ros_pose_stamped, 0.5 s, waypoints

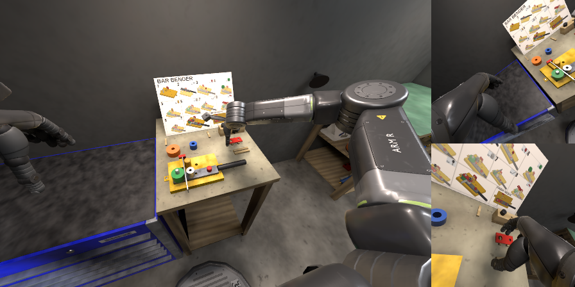R 572 -236 83, 4 -1 -100, 93 -36 4, 68, tips 15 5 124, 24 88 126, 6 88 125, -10 40 66, -21 39 59. L 363 219 302, 0 -1 -100, -100 0 0, 96, tips 15 13 123, 21 -106 124, 4 -106 125, -12 -107 121, -28 -103 103. Base. Head -17 40. Camera 97 -25 520, 70 -23 -68, -29 -96 1
right_pose: {position: {x: 0.5718, y: -0.2362, z: 0.0833}, orientation: {x: 0.823, y: 0.567, z: 0.014, w: 0.015}}
right_gripper: {position: 0.0677}
right_thumb: {thumb_x: 0.0149, thumb_y: 0.0051, thumb_z: 0.1242}
right_index: {index_x: 0.0236, index_y: 0.0879, index_z: 0.1256}
right_middle: {middle_x: 0.0059, middle_y: 0.0878, middle_z: 0.1251}
right_ring: {ring_x: -0.0098, ring_y: 0.0402, ring_z: 0.0657}
right_little: {little_x: -0.0214, little_y: 0.0394, little_z: 0.0594}
left_pose: {position: {x: 0.3625, y: 0.2186, z: 0.3015}, orientation: {x: 0.707, y: -0.707, z: 0.004, w: 0.001}}
left_gripper: {position: 0.0960}
left_thumb: {thumb_x: 0.0146, thumb_y: 0.0125, thumb_z: 0.1227}
left_index: {index_x: 0.0209, index_y: -0.1055, index_z: 0.1242}
left_middle: {middle_x: 0.0037, middle_y: -0.1058, middle_z: 0.1248}
left_ring: {ring_x: -0.0124, ring_y: -0.1068, ring_z: 0.1212}
left_little: {little_x: -0.0277, little_y: -0.1032, little_z: 0.1029}
base: {forward: 0.0000, left: 0.0000, turn_left: 0.000}
head: {pan: -0.300, tilt: 0.700}

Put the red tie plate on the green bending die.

right_pose: {position: {x: 0.6161, y: -0.2969, z: 0.0695}, orientation: {x: 0.720, y: 0.694, z: 0.013, w: 0.011}}
right_gripper: {position: 0.0680}
right_thumb: {thumb_x: 0.0150, thumb_y: 0.0047, thumb_z: 0.1243}
right_index: {index_x: 0.0236, index_y: 0.0881, index_z: 0.1256}
right_middle: {middle_x: 0.0059, middle_y: 0.0880, middle_z: 0.1252}
right_little: {little_x: -0.0209, little_y: 0.0395, little_z: 0.0595}
left_pose: {position: {x: 0.3626, y: 0.2183, z: 0.3015}, orientation: {x: 0.707, y: -0.707, z: 0.004, w: 0.001}}
left_thumb: {thumb_x: 0.0147, thumb_y: 0.0126, thumb_z: 0.1227}
left_index: {index_x: 0.0209, index_y: -0.1057, index_z: 0.1241}
left_middle: {middle_x: 0.0037, middle_y: -0.1059, middle_z: 0.1248}
left_ring: {ring_x: -0.0124, ring_y: -0.1061, ring_z: 0.1216}
left_little: {little_x: -0.0280, little_y: -0.1044, little_z: 0.1019}
